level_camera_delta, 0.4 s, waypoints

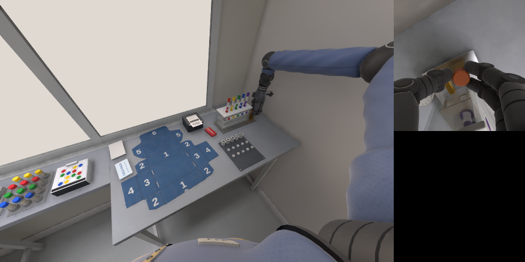R 425 594 805, 0 100 1, -6 1 -100, 18, tips 0 -21 176, 15 17 177, -15 22 178. Base. Camera 668, 0 71 71, 100 0 0

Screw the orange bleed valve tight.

R499500500500501500522t500489500i500516500m500510500 B500500500
